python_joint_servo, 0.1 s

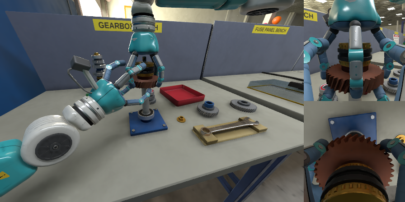R joints 83 50 -71 102 -87 89 44, 452 -164 168, -1 1 -100, -90 -43 1, 91, tips 0 -53 124, 53 0 123, 0 51 123, -52 0 123. L joints 35 14 -57 94 -135 -10 -55, 438 -128 182, 40 -87 30, -74 -11 67, 91, tips 0 53 123, 53 0 123, 0 -51 124, -51 0 123. Torso joints 438. Base. Camera 160 -41 259, 79 -40 -46, -45 -89 0
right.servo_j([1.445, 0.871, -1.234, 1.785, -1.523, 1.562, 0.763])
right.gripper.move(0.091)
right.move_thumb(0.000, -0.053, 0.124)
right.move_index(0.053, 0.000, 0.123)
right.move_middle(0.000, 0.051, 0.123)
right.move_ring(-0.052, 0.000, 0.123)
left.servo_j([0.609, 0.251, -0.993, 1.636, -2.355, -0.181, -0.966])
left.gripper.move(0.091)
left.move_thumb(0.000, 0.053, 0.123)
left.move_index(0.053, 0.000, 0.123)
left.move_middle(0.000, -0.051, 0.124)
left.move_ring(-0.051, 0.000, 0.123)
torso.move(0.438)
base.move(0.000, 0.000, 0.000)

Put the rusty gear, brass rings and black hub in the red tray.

right.servo_j([1.484, 0.885, -1.235, 1.788, -1.487, 1.571, 0.764])
right.gripper.move(0.076)
right.move_thumb(0.000, -0.020, 0.118)
right.move_index(0.000, 0.000, 0.106)
right.move_middle(0.000, 0.000, 0.105)
right.move_ring(0.000, 0.000, 0.105)
left.servo_j([0.553, 0.337, -0.990, 1.743, -2.351, -0.173, -0.970])
left.gripper.move(0.093)
left.move_thumb(0.000, 0.054, 0.123)
left.move_middle(0.000, -0.053, 0.123)
left.move_ring(-0.053, 0.000, 0.123)
torso.move(0.439)
